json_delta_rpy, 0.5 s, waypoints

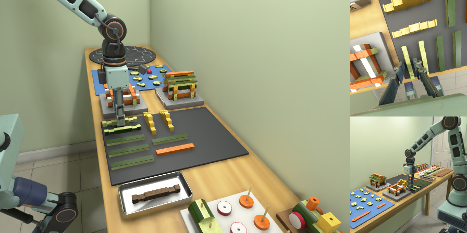R 413 37 34, 0 -1 -100, 1 -100 1, 30. Base. Camera 342 -629 448, 32 79 -53, 94 -35 5

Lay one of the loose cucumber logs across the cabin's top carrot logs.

{"arm": {"position": {"x": 0.1, "y": 0.3, "z": 0.1}, "grip": 0.08}, "base": {"forward": 0.1, "left": -0.1, "turn_left": 0.0}}
